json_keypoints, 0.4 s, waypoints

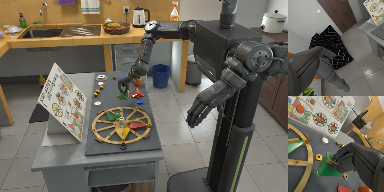R 458 -314 105, 6 -5 -100, 77 -63 8, 3, tips 12 31 105, 20 47 106, 5 48 105, -8 35 47, -18 35 43. L 358 430 427, 0 0 -100, -100 0 0, 81, tips 13 10 103, 18 -89 104, 3 -90 105, -11 -90 102, -24 -88 86. Base. Camera 666 907 830, -22 -82 -52, -96 27 0
{"right": {"points": [450.5, -307.8, 224.2, 448.5, -306.4, 103.7, 466.6, -321.2, 105.5], "thumb": [12.0, 31.4, 104.8], "index": [19.7, 46.8, 105.8], "middle": [4.6, 48.1, 104.8], "ring": [-8.1, 35.2, 47.2], "little": [-18.2, 35.0, 42.6]}, "left": {"points": [358.0, 429.6, 546.7, 307.5, 429.7, 426.8, 408.1, 429.8, 426.6], "thumb": [12.7, 10.4, 103.3], "index": [17.7, -89.1, 104.2], "middle": [3.3, -89.5, 105.2], "ring": [-10.5, -90.1, 102.1], "little": [-23.6, -87.9, 85.7]}, "base": [0.0, 0.0, 0.000]}

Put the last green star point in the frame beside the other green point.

{"right": {"points": [450.7, -305.5, 225.0, 450.0, -305.3, 104.5, 465.4, -317.9, 106.1], "thumb": [14.3, 44.6, 100.0], "index": [17.7, 37.8, 101.8], "middle": [4.8, 43.7, 103.0], "ring": [-8.7, 35.8, 47.2], "little": [-17.9, 35.0, 42.5]}, "left": {"points": [358.2, 432.6, 545.6, 307.7, 432.7, 425.7, 408.3, 432.7, 425.5], "thumb": [12.6, 10.3, 103.3]}, "base": [22.3, 105.0, -0.084]}
